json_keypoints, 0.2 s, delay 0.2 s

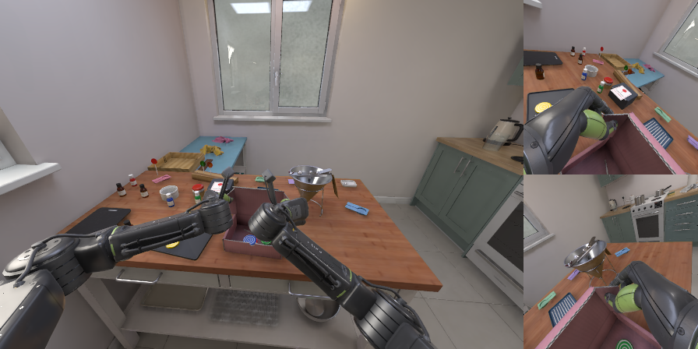R 608 -43 146, 81 20 -55, 25 -97 0, 0, tips 14 44 123, 16 55 125, 6 44 66, -9 40 59, -21 40 53. L 625 157 146, 76 -34 -55, -41 -91 0, 0, tips 15 -40 123, 17 -51 125, 7 -44 65, -10 -42 57, -22 -41 52. Base. Camera 114 7 519, 88 6 -47, 7 -100 0
{"right": {"points": [511.5, -67.6, 212.5, 605.9, -33.4, 146.0, 610.8, -52.8, 146.1], "thumb": [14.4, 43.9, 122.5], "index": [16.2, 55.5, 124.7], "middle": [6.3, 43.8, 66.4], "ring": [-9.5, 40.1, 59.2], "little": [-21.1, 39.7, 53.4]}, "left": {"points": [534.1, 197.9, 212.3, 621.3, 148.2, 145.8, 629.4, 166.5, 145.9], "thumb": [14.5, -39.8, 123.3], "index": [16.8, -51.0, 125.2], "middle": [6.5, -44.0, 64.8], "ring": [-9.6, -41.7, 57.4], "little": [-21.6, -41.2, 52.4]}, "base": [0.0, 0.0, 0.000]}

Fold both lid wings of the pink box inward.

{"right": {"points": [510.9, -63.2, 212.2, 604.9, -28.7, 145.3, 610.0, -48.2, 145.4], "thumb": [18.5, 63.0, 114.5], "index": [21.1, 32.2, 113.8], "middle": [6.3, 44.3, 63.7], "ring": [-10.0, 41.5, 57.0], "little": [-21.1, 40.9, 51.8]}, "left": {"points": [533.2, 192.0, 212.2, 620.4, 142.7, 145.3, 628.5, 161.0, 145.4], "thumb": [18.3, -61.2, 113.9], "index": [21.3, -27.0, 112.9], "middle": [6.5, -45.0, 63.2], "ring": [-10.6, -42.6, 55.6], "little": [-21.4, -41.7, 51.2]}, "base": [0.0, 0.1, 0.000]}
